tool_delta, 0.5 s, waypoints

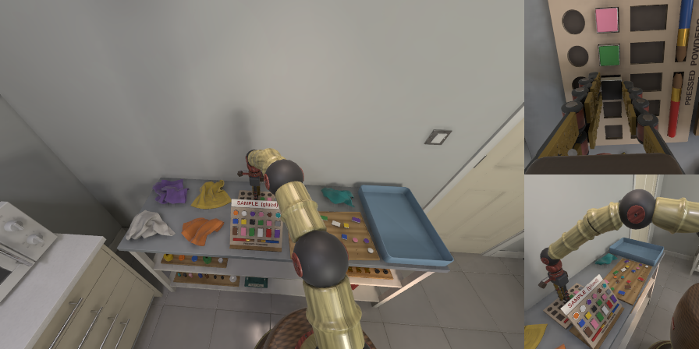R -32 884 743, 1 100 0, -7 0 -100, 25. Base. Camera 1742, 0 69 72, 100 0 0

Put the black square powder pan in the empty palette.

R496499501500499500495 B500500500
